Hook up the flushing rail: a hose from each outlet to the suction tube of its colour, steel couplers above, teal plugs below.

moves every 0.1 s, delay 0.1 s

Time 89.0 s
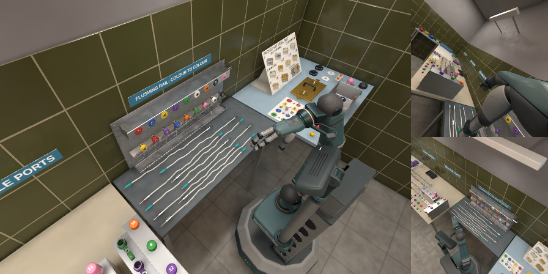C549 R557652367456588482416452476096t515488623i521606624m504606625e637702398

hold
Rm500498500
Ri498500500m500481499
Ri496500500m500456485
Ri495500500m501446462
Rm502460457
Ri498500500m502483470
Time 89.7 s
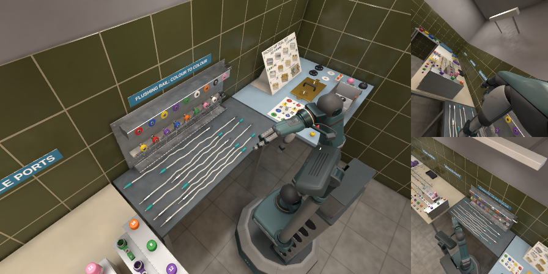C549 R557652367456588482416452476076t515488623i517605624m505552598e637702398

Rm501496488
Rm500499494
Rm500500495
R500499500
R500496500e500496500
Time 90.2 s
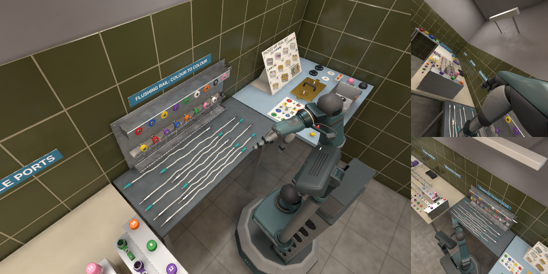C549 R557652367456588482416452476072t515488623i516605624m506544575e637702398

R500492500e501491500
R500487500e501487500
R500483500e501483500
R500480500e500480500
R500476500e496478499
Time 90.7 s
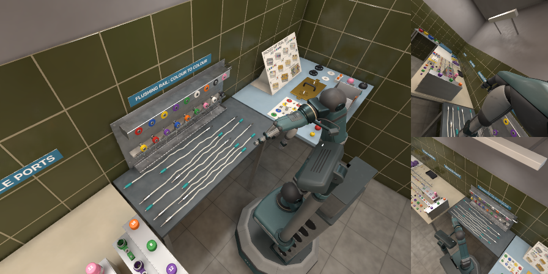C549 R557646367456588482416452476072t515488623i516605624m506544574e636697398

R500473500e491477497
R500474500e493477498
R500478500e500478500
R500478500e500478500
R500478500e499478500
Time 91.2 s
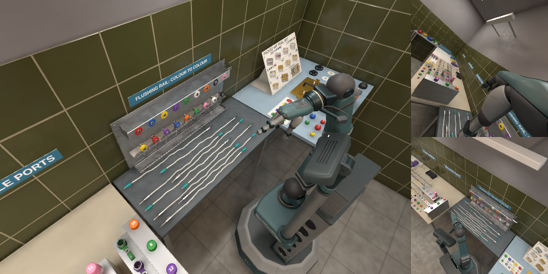C549 R557633367456588482416452476072t515488623i516606624m506544574e634685397

R500479500e501479500
R500479500e501479500
R500478500e499479500
R500479500e500479500
R500480500e502479501
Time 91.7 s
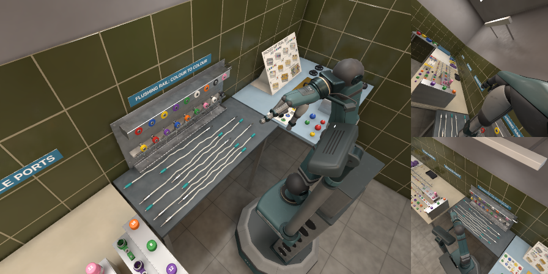C549 R557621367456588482416452476072t515488623i516606624m506544574e633674397

R500479500e501479500
R500479500e500479500
R500480500e501480500
R501480501e502480501
R500478500e499479500
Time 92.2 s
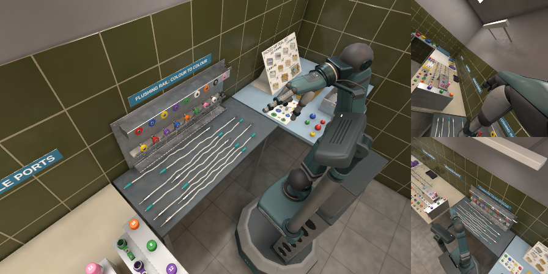C549 R557610367456588482416452476072t515488623i516606624m506544574e634663397

R500479500e501479500
R500479500e500479500
R501480500e502479501
R500480500e502479501
R500478500e499479500
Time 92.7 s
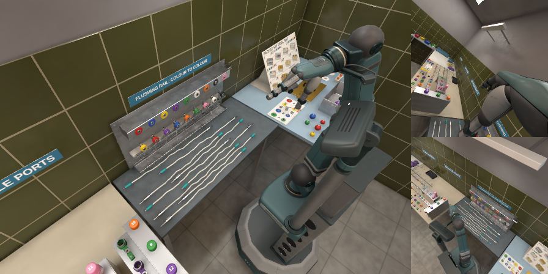C549 R557599367456588482416452476072t515488623i516606624m506544574e634652397

R500478500e498479499
R499480500e501479500
R500479500e500479500
R501479501e501479500
R500479500e500479500
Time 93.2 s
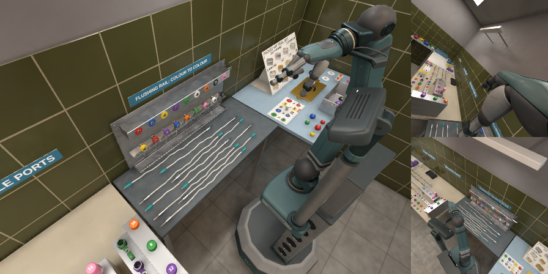C549 R557588367456588482416452476072t515488623i516606624m506544574e634640397

R500480500e501479500
R500481500e503480501
R500484500e508480503
R500487500e510484503
R501492500e506490502
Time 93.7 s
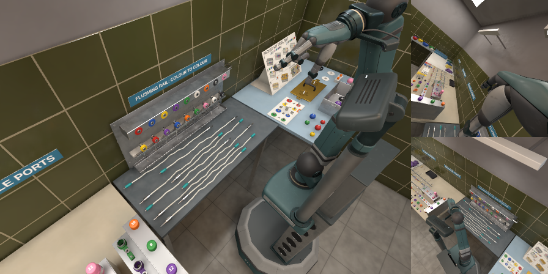C549 R557578367456588482416452476072t515488623i516606624m506544574e635630397

R500496500
hold
hold
hold
hold
R500498500
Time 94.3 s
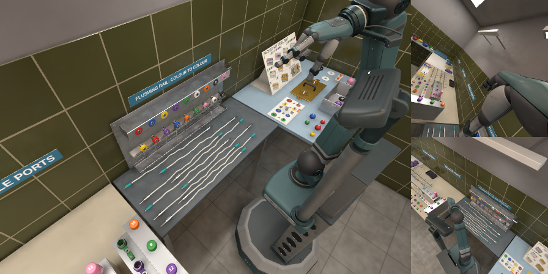C549 R557577367456588482416452476072t515488623i516606624m506544574e636627398

R500495500e501494500
R500490500e502489501
R501486500e502485501
R501482500e501482500
R500478500e499479500
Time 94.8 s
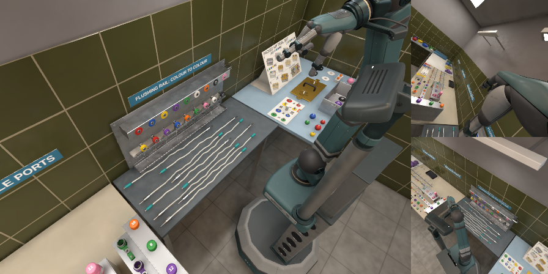C549 R557572367456588482416452476072t515488623i516606624m506544574e636623398

R500475500e495477498
R500473500e491477497
R499475500e493478498
R500478500e498478499
R501479501e500479500
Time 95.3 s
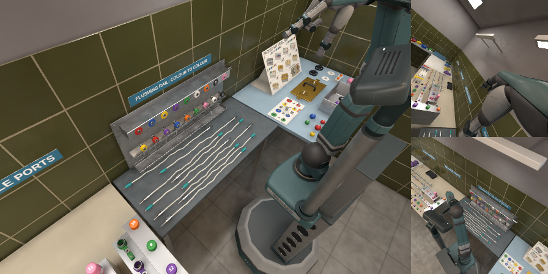C549 R557559367456588482416452476072t515488623i516606624m506544574e634612397

R500478500e500479500
R499478500e500478500
R500479500e502478501
R501479500e501479500
R501479500e501479500
